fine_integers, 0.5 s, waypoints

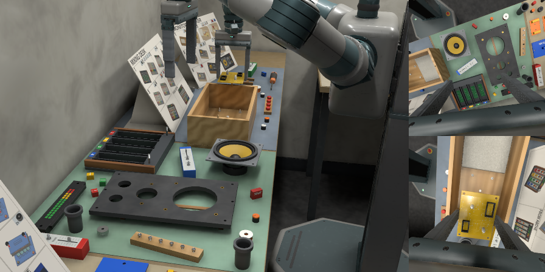R 499 -55 938, 0 -1 -100, 99 17 -1, 93. L 482 470 1120, 0 0 -100, 0 100 0, 128. Base. Camera 29 1524 1451, 31 -85 -42, -94 -35 1
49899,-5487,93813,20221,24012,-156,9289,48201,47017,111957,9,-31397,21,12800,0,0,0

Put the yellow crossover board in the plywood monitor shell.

49211,830,83141,20198,24032,37,8289,48211,46995,111961,7,-31407,18,12800,1,0,0
